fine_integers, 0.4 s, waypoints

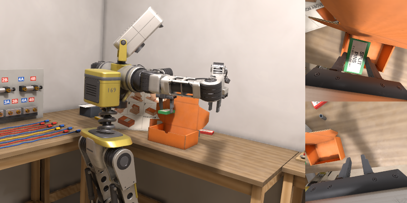R 389 -329 240, 17 13 -98, 26 -96 -8, 30. L 353 -23 176, 13 2 -99, 29 -96 2, 56. Base. Camera -927 -1347 538, 65 74 -17, 75 -65 7
38867,-32910,23980,-29939,-3877,-2910,2972,35326,-2303,17636,30989,4682,2094,5550,0,0,0

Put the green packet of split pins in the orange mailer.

38852,-32899,23984,-29927,-3878,-2912,2972,37707,-10567,9455,31205,4167,2378,5197,-10,0,0
